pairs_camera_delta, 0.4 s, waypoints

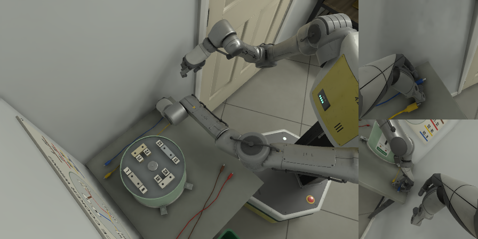R 48 -203 1145, -20 38 90, -84 41 -36, 22, tips 15 24 122, 17 77 124, 7 47 80, -11 44 71. L -42 -40 1246, 17 30 94, 68 65 -34, 12, tips 16 -31 122, 18 -71 123, 7 -47 80, -11 -43 71. Base. Camera 1820, -2 -45 -90

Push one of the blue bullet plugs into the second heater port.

R: position x=+0 y=+0 z=+0 rotation rx=-0.1 ry=-0.1 rz=-0.1 thumb thumb_x=-1 thumb_y=+0 thumb_z=-1 index index_x=+0 index_y=+0 index_z=+0 middle middle_x=+0 middle_y=+0 middle_z=+0 ring ring_x=+0 ring_y=+0 ring_z=+0 | L: position x=+0 y=+1 z=+1 rotation rx=-0.1 ry=+0.1 rz=+0.0 grip=-11 thumb thumb_x=+2 thumb_y=-8 thumb_z=+0 index index_x=+1 index_y=+7 index_z=+0 middle middle_x=+0 middle_y=+0 middle_z=+0 ring ring_x=+0 ring_y=+0 ring_z=+0 | base forward=+0 left=+0 turn_left=+0.0
